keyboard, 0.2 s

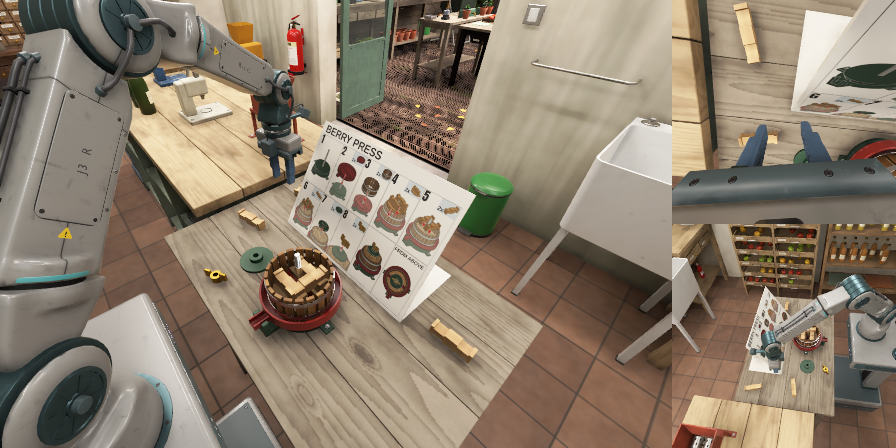R -138 437 675, 0 100 -1, 80 -1 -61, 42. Base. Camera 582, 0 67 74, 100 0 0

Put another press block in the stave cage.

> d2 f9 w45 q1
